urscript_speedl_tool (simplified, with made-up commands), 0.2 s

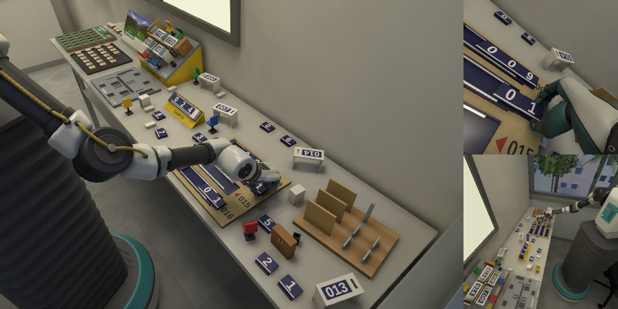R 84 726 633, 3 100 4, 79 -5 61, 29, tips 16 24 125, 24 68 125, 7 69 125, -10 44 56, -22 42 51. Base. Camera 754, -1 68 74, 100 1 0

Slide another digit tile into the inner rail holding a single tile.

speedl(in_tool([0.087, -0.001, -0.001, 0.00, 0.00, 0.00]), a=5)
rq_move(217)
set_thumb([0.000, 0.000, 0.000])
set_index([0.000, 0.000, 0.000])
set_middle([0.000, 0.000, 0.000])
set_ring([0.000, 0.000, 0.000])
set_little([0.000, 0.000, 0.000])
set_base([0.000, 0.000, 0.00])
